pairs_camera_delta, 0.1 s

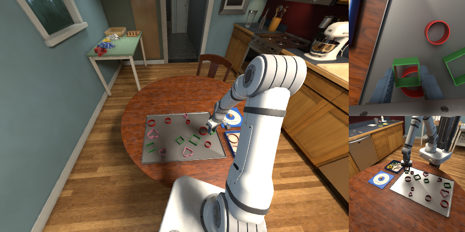R 264 100 816, 0 66 75, -86 38 -34, 38. Base. Camera 1517, 0 -66 -75

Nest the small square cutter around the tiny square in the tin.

position x=+55 y=+17 z=-14 rotation rx=+0.0 ry=+3.4 rz=+3.0 grip=-4 | base forward=+0 left=+0 turn_left=+0.0
